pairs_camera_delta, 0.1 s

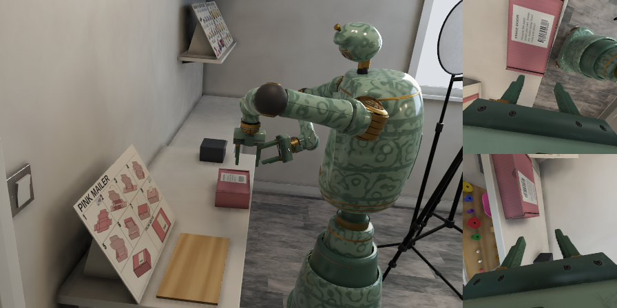R 133 3 1717, -95 29 -15, -20 -88 -42, 60. L 57 29 1482, -7 93 37, 100 8 -1, 60. Base. Camera 1551, 7 -93 -37

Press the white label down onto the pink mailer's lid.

done
